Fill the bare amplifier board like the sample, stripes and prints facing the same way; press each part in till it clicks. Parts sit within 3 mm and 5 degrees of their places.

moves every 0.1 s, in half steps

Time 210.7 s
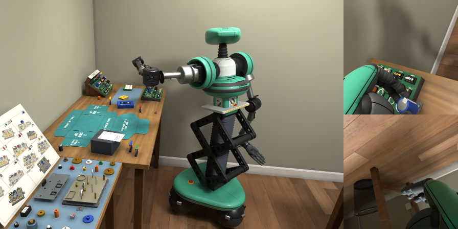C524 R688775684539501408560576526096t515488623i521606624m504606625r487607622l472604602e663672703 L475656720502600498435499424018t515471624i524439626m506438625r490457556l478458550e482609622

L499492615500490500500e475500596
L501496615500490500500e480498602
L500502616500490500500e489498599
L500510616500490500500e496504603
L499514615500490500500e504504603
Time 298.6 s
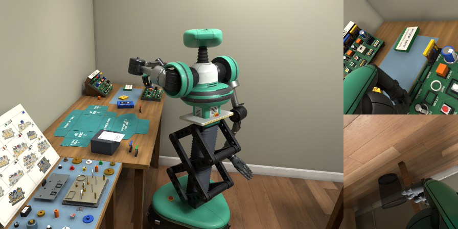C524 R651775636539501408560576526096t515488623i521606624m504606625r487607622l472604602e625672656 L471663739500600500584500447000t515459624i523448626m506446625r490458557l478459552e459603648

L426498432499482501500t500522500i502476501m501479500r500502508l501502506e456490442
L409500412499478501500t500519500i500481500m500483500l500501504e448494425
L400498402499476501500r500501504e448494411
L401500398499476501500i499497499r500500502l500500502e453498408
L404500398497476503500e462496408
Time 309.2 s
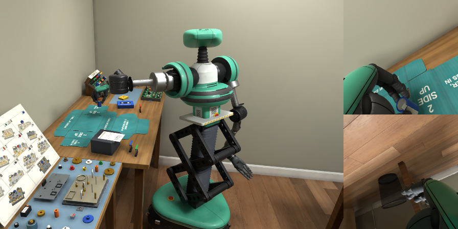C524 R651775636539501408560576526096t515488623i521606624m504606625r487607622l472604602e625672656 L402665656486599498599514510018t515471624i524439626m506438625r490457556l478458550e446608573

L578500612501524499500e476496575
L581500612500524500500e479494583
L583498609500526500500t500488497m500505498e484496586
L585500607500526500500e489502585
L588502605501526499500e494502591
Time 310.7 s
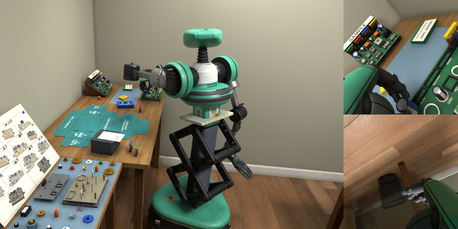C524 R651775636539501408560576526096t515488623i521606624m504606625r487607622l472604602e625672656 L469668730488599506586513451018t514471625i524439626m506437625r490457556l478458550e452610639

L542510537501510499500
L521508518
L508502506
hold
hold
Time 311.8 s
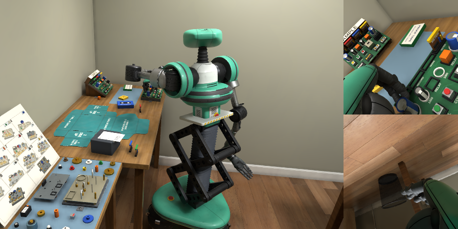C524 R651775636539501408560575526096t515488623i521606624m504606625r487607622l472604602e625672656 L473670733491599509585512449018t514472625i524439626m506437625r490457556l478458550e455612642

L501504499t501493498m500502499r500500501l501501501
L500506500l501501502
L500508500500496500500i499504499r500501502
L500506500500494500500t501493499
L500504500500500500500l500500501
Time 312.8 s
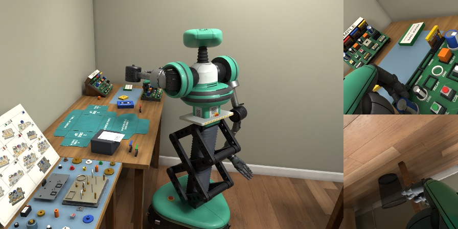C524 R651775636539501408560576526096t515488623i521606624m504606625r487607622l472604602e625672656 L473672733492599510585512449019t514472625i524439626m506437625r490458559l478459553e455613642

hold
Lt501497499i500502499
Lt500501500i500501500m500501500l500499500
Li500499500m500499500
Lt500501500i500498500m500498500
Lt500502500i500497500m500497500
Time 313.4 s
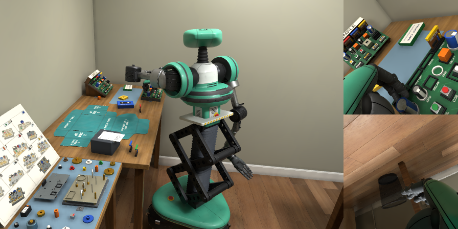C524 R651775636539501408560576526096t515488623i521606624m504606625r487607622l472604602e625672656 L473672733492599509585512449022t514474625i524437626m506435625r490458559l478459554e455613642

Lt500503500i500497500m500497500
Lt500504500i500493500m500495500r500500502l501501502
Lt501502500l501502503
Ll500501504
Lr500500502l500501503
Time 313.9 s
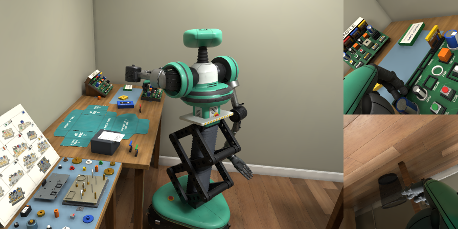C524 R651775636539501408560576526096t515488623i521606624m504606625r487607622l472604602e625672656 L473672733492599509585512449032t515477625i524430626m506430625r490458561l478461557e455613642

L499494499
L499486499r500500502l501500502
L500476500t500499500r499500502
L500470500
L499476501493502496500r500501501
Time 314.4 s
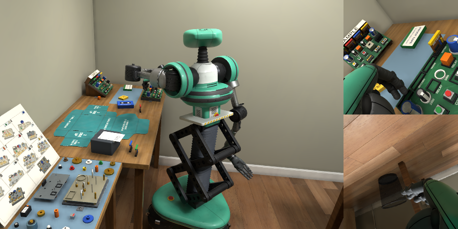C524 R651775636539501408560576526096t515488623i521606624m504606625r487607622l472604602e625672656 L473667733492599509585512448032t515476625i524430626m506430625r490458564l479461560e454612642

L496492501483506486500r500501501e500488503
L496502501482508484500e500492503
Lr500501501
L500500500497502497500
hold
hold
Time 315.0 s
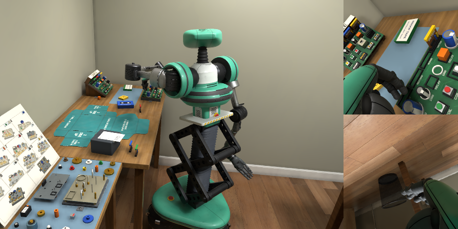C524 R651775636539501408560576526096t515488623i521606624m504606625r487607622l472604602e625672656 L473667733500600500583500445031t515476625i524430626m506430625r490460566l479461560e454611642

Lt500496500i500505500m500503500
Lt500494500i500507500m500505500
Lt500494499i500507499m500505500
Lt500494499i500507499m500505500
Lt500496500i500506500m500505500
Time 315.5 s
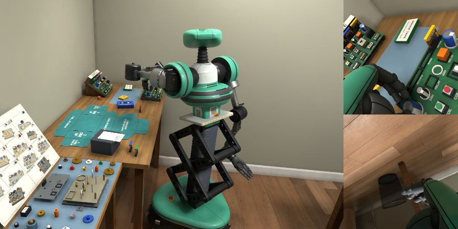C524 R651775636539501408560576526096t515488623i521606624m504606625r487607622l472604602e625672656 L473667733500600500583500445016t515469624i524439625m506437625r490460566l479461560e454611642

Lm500505500
Lt500497500i500505500m500505500
Lt500496500i500506500m500505500
Lt500495500i500506500m500505500
Lt500496500i500505500m500505500
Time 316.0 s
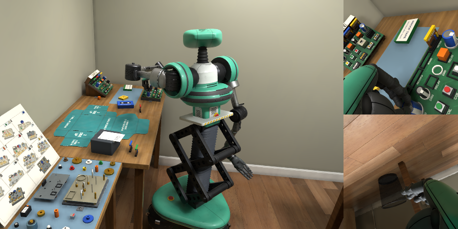C524 R651775636539501408560576526096t515488623i521606624m504606625r487607622l472604602e625672656 L473667733500600500583500445002t515463624i524447626m506445625r490460566l479461560e454611642

Lt500495500m500505500
Lt500495500m500504500
Lt500495500
L500506500t500496499i499503499m500503499l500500499
L499512499500500497500t500493497i498504498m500504498r500499498l500500498
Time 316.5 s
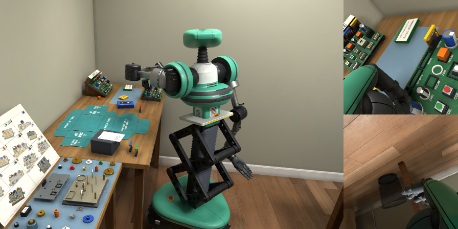C524 R651775636539501408560576526096t515488623i521606624m504606625r487607622l472604602e625672656 L473668733500600500583500445000t515459625i524449626m506449626r490460566l479461559e454611642

L499518499t500495498i499503499r500500497l500500497
L499522499r500500497
L499530499t501490497i499505498m499505498r500500497l501500498
L497534500t501489496r500500497l501499498
L497536500r500500497l501499498
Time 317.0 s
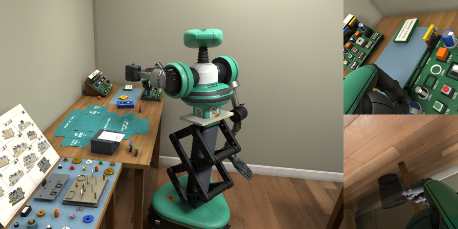C524 R651775636539501408560576526096t515488623i521606624m504606625r487607622l472604602e625672656 L473668733501600502583500444000t514458624i524451625m506450625r490460561l479460555e454612642

L497532500r500500497l500500498
L496516499l500500498
L499498499r500499498l500500498
L499480499r500499498l500499498e500484500
L499462499
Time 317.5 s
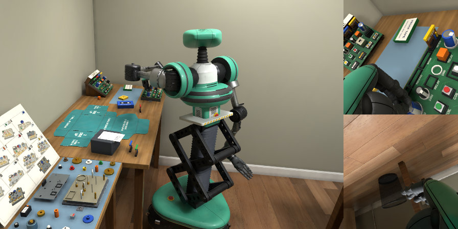C524 R651775636539501408560575526096t515488623i521606624m504606625r487607622l472604602e625672656 L473666733501600500583499445000t515457624i524451625m506451625r490459557l478459552e454611642

L500458497r500499499l500499499
L503470497i498505498r500499499l500499499
hold
L499494501r499499499
Lr499499499
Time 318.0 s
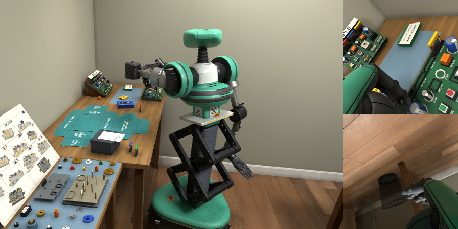C524 R651775636539501408560576526096t515488623i521606624m504606625r487607622l472604602e625672656 L473661733501600500583499445000t515457624i523450625m506451625r490458556l478458551e454608642

L500498500t501493498i499503499m500503498l500499499
Lt501497499i500501499m501501499r500499500l501500500
L489500489500494500500t501499500i500499500m501499500r500500501l501501501
L469500469500488500500t500507501i501492501m501491501r500500503l501503503
L442500442500478500500t500516501i502484501m501483501r500502508l501502504e469496452
L419500417500470500500t500518500i500484500m500481500r500502505l501502507e460494429
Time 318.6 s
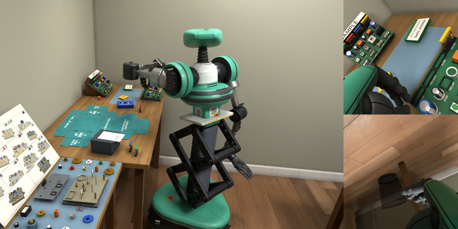C524 R651775636539501408560576526096t515488623i521606624m504606625r487607622l472604602e625672656 L468661727501600500587499451008t515465625i525442626m507441626r490458560l479460554e451608637

L407500401500464500500i499487499r500501503l500501506e458496412
L404498395500464500500r500500502e463498409
L408502394497464500500r500500502e469500407
L410500393497462500500t500501500r500500502e476500405
L411500391497462500500r500500502e483498407
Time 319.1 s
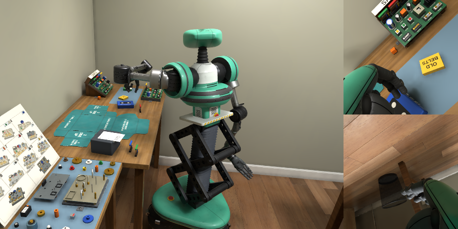C524 R651775636539501408560575526096t515488623i521606624m504606625r487607622l472604602e625672656 L446661704501600501597499477033t515477624i524429625m507429625r490459564l478461559e442607614

L414500388499462501500e489498407
L415500387499462501500e494500404
L417500385499462501500e501500408
L419500385499462499500e507498411
L424500384499462499500
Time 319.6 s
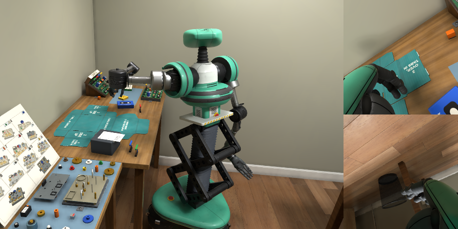C524 R651775636539501408560576526096t515488623i521606624m504606625r487607622l472604602e625672656 L425661676500600501600500510034t515477624i524429625m507428625r490459566l478461560e441607590

L426500381497462500500
L428498380499462501500
L429498378499462501500
L432500376499460501500
L435500376499460501500
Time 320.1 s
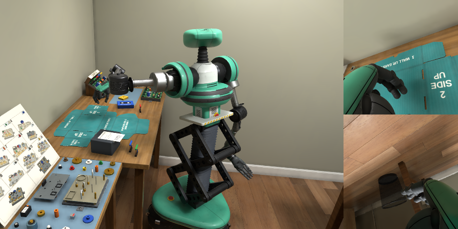C524 R651775636539501408560576526096t515488623i521606624m504606625r487607622l472604602e625672656 L405661643501600500589499545034t515477624i524429625m507428625r490459566l478461560e447608570

L438500376500462500500
L442500374500462500500
L445502371497462500500
L448502371499462501500
L449504370499462501500
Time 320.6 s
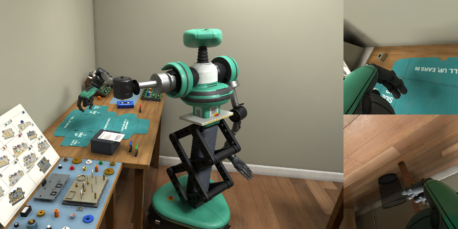C524 R651775636539501408560576526096t515488623i521606624m504606625r487607622l472604602e625672656 L391661615501600500572499569034t515477624i524429625m507428625r490459566l478461560e454607557

L451506368499462501500
L453506368499462501500
L458508367500462500500e517502480
L460508367500464500500e510504484
L462512366497464500500e507504493
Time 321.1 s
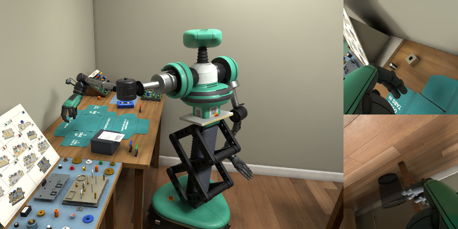C524 R651775636539501408560576526096t515488623i521606624m504606625r487607622l472604602e626672656 L379663582501600501545499589034t515477624i524429625m507428625r490459566l478461560e459607551

L463512367499464501500e501502499
Re494498506 L469518370499464501500
L473520377499466501500
L479522397499472501500
L486526426497480500500
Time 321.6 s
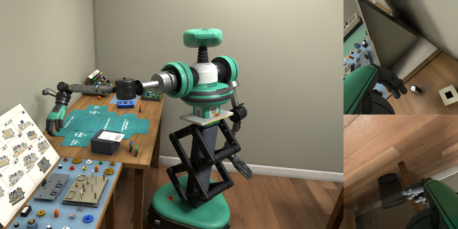C524 R651775636539501408560576526096t515488623i521606624m504606625r487607622l472604602e625672656 L370668547500600501514499599034t515477624i524429625m507428625r490459566l478461560e457607553

L490522456497488500500
L496514482
L499506496
hold
hold
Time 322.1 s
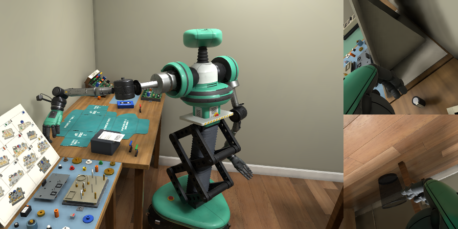C524 R651775636539501408560576526096t515488623i521606624m504606625r487607622l472604602e625672656 L369671541501600500509500600034t515477624i524429625m507428625r490459566l478461560e456608555

hold
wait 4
L487518493501500501500
L479536487
L482542490
L492532497
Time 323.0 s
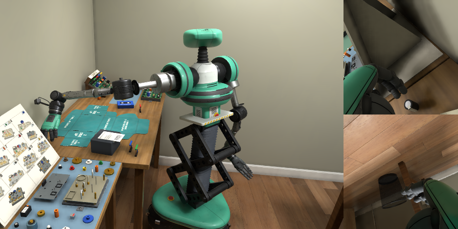C524 R651775636539501408560575526096t515488623i521606624m504606625r487607622l472604602e625672656 L366677540500600500509500600034t515477624i524429625m507428625r490459566l478461560e453610559

L500520500
L503510500
hold
L500502500
hold
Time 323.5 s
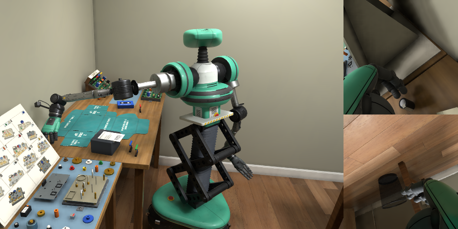C524 R651775636539501408560576526096t515488623i521606624m504606625r487607622l472604602e625672656 L366680540500600500509500600034t515477624i524429625m507428625r490459566l478461560e452610560

hold
hold
Lt500495500i500504500m500505500
hold
Lt500495500i500504500m500506500
Lt500496500i500504500m500506500
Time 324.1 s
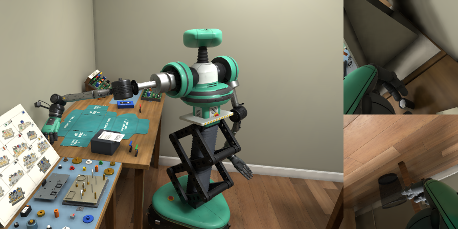C524 R651775636539501408560576526096t515488623i521606624m504606625r487607622l472604602e625672656 L366680540500600500509500600023t515472624i524433625m507434626r490459566l478461560e452610560

Lt500496500i500504500m500506500
Lt500496500i500504500m500506500
Lt500496500i500504500m500506500
Lt499496500i500504500m500506500
Lt499501500i500504500m499501499
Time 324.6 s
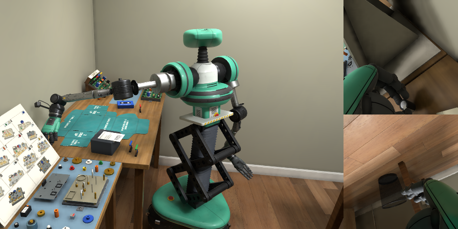C524 R651775636539501408560576526096t515488623i521606624m504606625r487607622l472604602e625672656 L366680540500600500509500600013t515469625i524440625m507441627r490459566l478461560e452610560

Li500505500
Li500505500
Lt500497500i500501500
Lt501492498i499501499m500503499
Lt501490498r500500497l501499498
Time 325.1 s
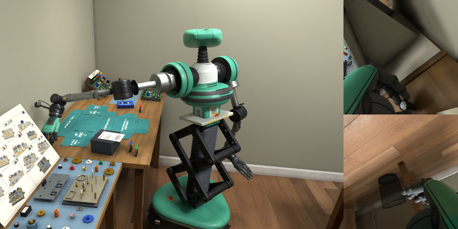C524 R651775636539501408560576526096t515488623i521606624m504606625r487607622l472604602e625672656 L366680540500600500509500600012t515468625i524442626m506442625r490459566l478461560e452610560

L500496500t501493498i499503499
L500488500t501493498i499504499m500504499r500500497l501500497
L503474503t501492498i499505498m500505498r500500497l500500498
L507462507l500500498
L516464518t500492498m500504498r500500497l501499498
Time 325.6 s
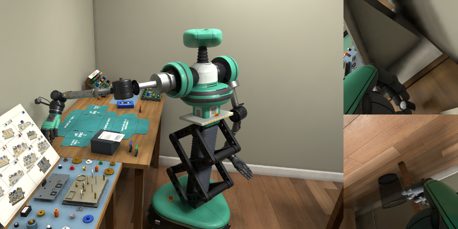C524 R651775636539501408560575526096t515488623i521606624m504606625r487607622l472604602e625672656 L367676540500600500509500600011t515468625i523442625m506442625r490459561l479461556e453609558

L524480535l501499498
L534496559r500499497l500499498
L542500582t500490497m500504498l500500498
L549500595500502500500t500489497i499505499m500505498r500499498l500500498
L555500598500506500500t500488497r500499498l500499498
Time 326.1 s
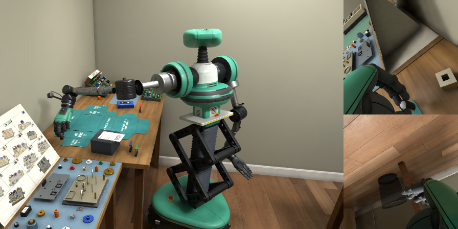C524 R651775636539501408560576526096t515488623i521606624m504606625r487607622l472604602e625672656 L377673558499600500510500599011t515468624i523442625m506442625r490458557l479460552e458607552

L555500600501508499500i499506498
L554500599501510499500r499499499
L552502600501512499500
L554502599500516497500
L555500600500520497500
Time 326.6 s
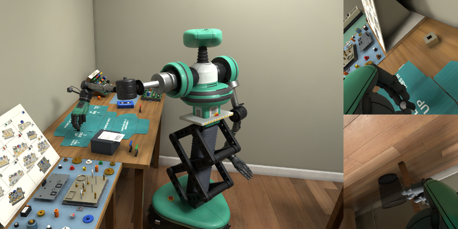C524 R651775636539501408560576526096t515488623i521606624m504606625r487607622l472604602e625672656 L391673583499600500521500598010t515467625i523442625m506442625r490457556l478458551e459606551

L555500600501524499500
L555500600501528499500
L552500600501532499500
L552500598501534499500
L549502592500536500500t501491497i499504499
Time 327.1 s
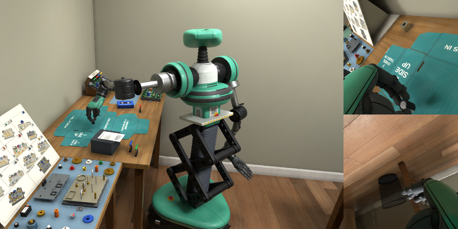C524 R651775636539501408560576526096t515488623i521606624m504606625r487607622l472604602e625672656 L404673607499600500545500589010t515467625i523442625m506442625r490457556l478458551e456607555

L547500586500538500500t500492498i500504499m500504498
L544500581501538499500
L538500572501536499500
L533500561500534500500
L524500547500528500500
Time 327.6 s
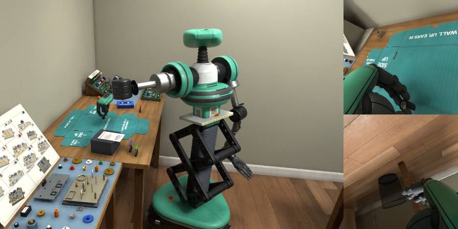C524 R651775636539501408560576526096t515488623i521606624m504606625r487607622l472604602e625672656 L414673625499600500571500571011t515468625i524442625m507442625r490457556l478458551e452610561

L520500534500520500500
L511500520501512499500
hold
hold
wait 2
B501499500
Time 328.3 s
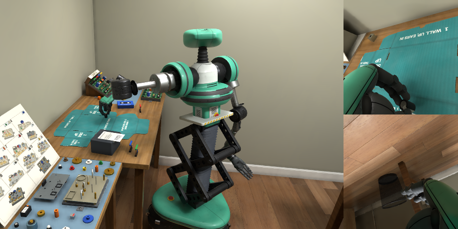C524 R651775636539501408560576526096t515488623i521606624m504606625r487607622l472604602e625672656 L416674629500600501576500565011t515468625i524442625m507442625r490457556l478458551e451610562

B505493500
B512482500
B522468500
L504498510497500500500 B529457500
B534450500
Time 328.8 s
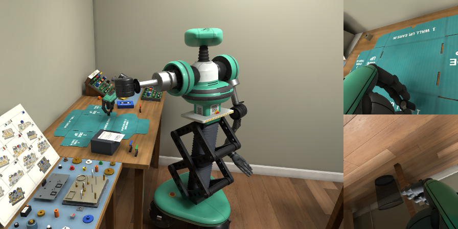C524 R653775645539501408560575526096t515488623i521606624m504606625r487607622l472604602e628672669 L418674638500600502576499565011t515468625i524442625m507442625r490457556l478458551e454610575

Lt501492497 B535449500
B533452500
B528460500
B520470500
B511484500
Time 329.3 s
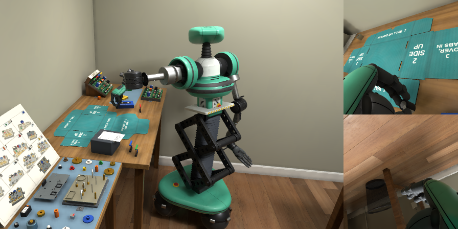C524 R661775675539500408560576526096t515488623i521606624m504606625r487607622l472604602e635672695 L426673668500600500576500565011t515468624i524442625m507442625r490457556l478458551e461610601

hold
hold
hold
hold
hold
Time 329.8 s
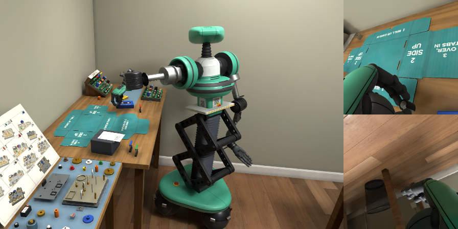C524 R661775676539501408560575526096t515488623i521606624m504606625r487607622l472604602e635672696 L426674668500600500576500565011t515468624i524442625m507442625r490457556l478458551e461610602

hold
hold
hold
hold
hold
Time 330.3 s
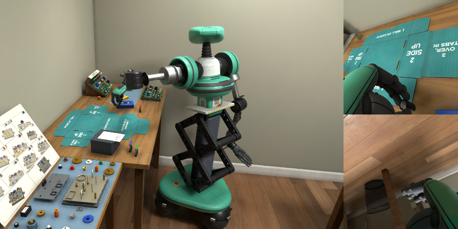C524 R661775676539501408560575526096t515488623i521606624m504606625r487607622l472604602e635672696 L426674669500600500576500565011t515468624i524442625m507442625r490457556l478458551e461610602

L507480513500504500500
L516460530500508500500
L531450559500516500500
L544454583500522500500
L554462602500528500500
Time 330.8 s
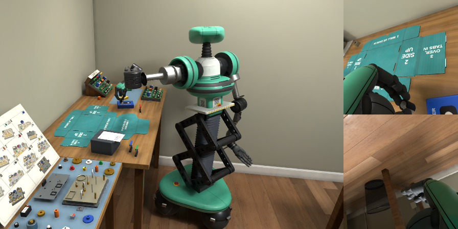C524 R661775676539501408560576526096t515488623i521606624m504606625r487607622l472604602e635672696 L432665679500600500582500557011t516468624i524442625m507442625r490457556l478458551e458611608

L557470605500530500500
L557478605500530500500e473510586
L557486605500530500500
L555490606501530499500e483500593
L558494606501530499500e489484596
